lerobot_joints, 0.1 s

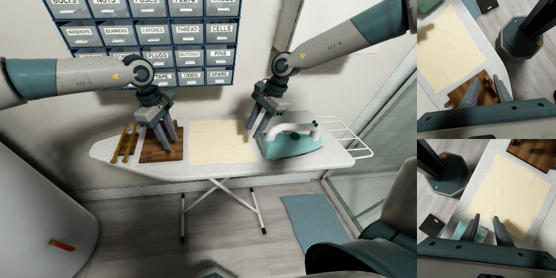R joints -41 136 18 110 -48 45 -72, 549 -342 978, 1 23 -97, 99 11 4, 40. L joints 101 17 -100 94 -72 75 -54, 578 -22 989, -9 -16 -98, -79 62 -3, 40. Torso joints 695. Base. Camera 134 -26 1423, 68 -21 -71, -30 -95 0
{"right_j1.pos": -40.6, "right_j2.pos": 135.9, "right_j3.pos": 17.6, "right_j4.pos": 109.9, "right_j5.pos": -47.8, "right_j6.pos": 44.5, "right_j7.pos": -72.4, "right_grip.pos": 31, "left_j1.pos": 100.9, "left_j2.pos": 17.3, "left_j3.pos": -100.2, "left_j4.pos": 94.4, "left_j5.pos": -72.5, "left_j6.pos": 74.8, "left_j7.pos": -54.3, "left_grip.pos": 31, "t1.pos": 695.4, "forward.pos": 0.0, "left.pos": 0.0, "turn_left.pos": 0.0}

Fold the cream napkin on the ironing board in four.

{"right_j1.pos": -44.9, "right_j2.pos": 136.3, "right_j3.pos": 19.3, "right_j4.pos": 107.3, "right_j5.pos": -47.9, "right_j6.pos": 41.6, "right_j7.pos": -63.9, "right_grip.pos": 31, "left_j1.pos": 98.6, "left_j2.pos": 9.3, "left_j3.pos": -100.4, "left_j4.pos": 83.2, "left_j5.pos": -72.8, "left_j6.pos": 72.5, "left_j7.pos": -49.0, "left_grip.pos": 31, "t1.pos": 694.7, "forward.pos": 0.0, "left.pos": 0.2, "turn_left.pos": 0.0}
